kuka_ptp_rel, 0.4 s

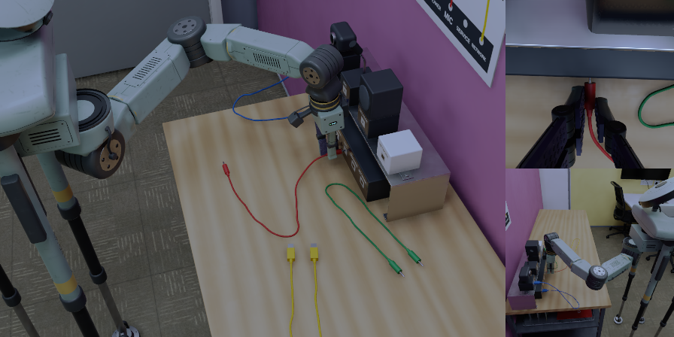R joints -48 97 79 101 86 96 124, 748 -24 46, 10 1 -99, 4 -100 0, 11. Torso joints 578. Base. Camera 388 -1043 1081, 12 69 -71, 97 -23 -6

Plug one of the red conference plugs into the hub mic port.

PTP_REL {A1 0.40, A2 0.04, A3 0.13, A4 -0.86, A5 0.10, A6 -0.04, A7 0.47}
GRIP(0.2)
